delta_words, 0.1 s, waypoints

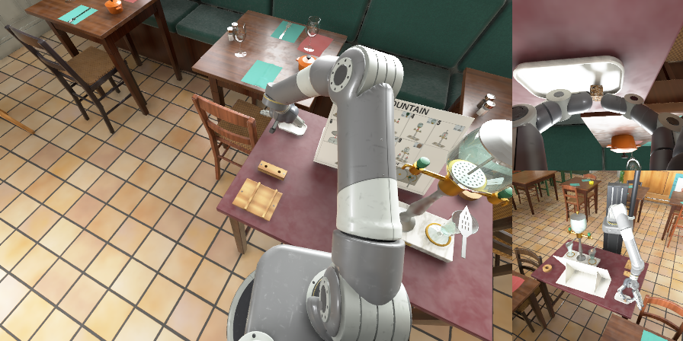R 142 814 749, 26 86 43, -82 -4 58, 9, tips 0 -18 158, 30 120 161, 0 14 160, -30 120 161. Base. Camera 1585, 0 86 51, 100 0 0

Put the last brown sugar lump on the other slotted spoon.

R up 19 tipleft 1 close 9t500503498i500492506m500498499r500492506 B501500500
